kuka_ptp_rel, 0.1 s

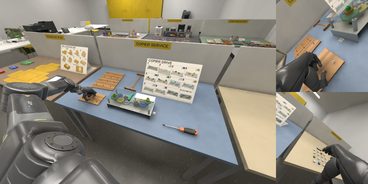R joints -31 63 45 131 57 -52 22, 405 -410 223, 42 2 -91, 91 5 42, 96, tips 15 -12 123, 21 106 124, 4 106 125, -13 107 122, -28 104 102. L joints 39 88 -73 51 153 -40 -69, 328 739 25, 0 0 -100, -100 -2 0, 11, tips 18 -29 106, 18 -65 108, 6 -44 74, -10 -40 66, -22 -39 59. Torso joints 296. Base. Head 37 38. Camera 77 53 598, 61 47 -64, 60 -80 -2

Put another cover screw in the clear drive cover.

L: PTP_REL {A1 -0.03, A2 -0.31, A3 0.01, A4 -0.38, A5 0.06, A6 -0.05, A7 -0.16}
L: GRIP(10.3)
